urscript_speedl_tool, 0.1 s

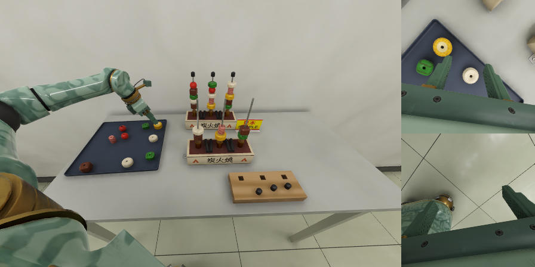R 505 680 -76, 0 100 0, 87 0 -50, 110. L -224 366 513, 33 92 21, 56 -2 -83, 54. Base. Head 30 42. Camera 1277, 0 67 74, 100 0 0

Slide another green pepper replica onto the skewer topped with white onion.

speedl(in_tool([0.000, 0.000, 0.000, 0.00, 0.00, 0.00]), a=5) # right
rq_move(0) # right
speedl(in_tool([-0.074, -0.210, 0.022, -0.19, -0.01, 0.35]), a=5) # left
rq_move(129) # left
set_base([0.000, 0.000, 0.00])
set_head([0.00, 0.00])
